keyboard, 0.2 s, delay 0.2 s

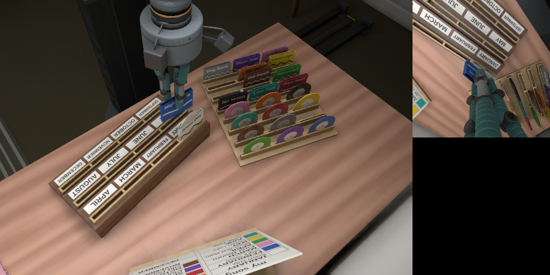R -61 571 463, -4 100 -2, -61 0 79, 14. Base. Camera 764, 0 84 54, 100 0 0

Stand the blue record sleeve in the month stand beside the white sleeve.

> a7 f30 s14 q4 j1 x3
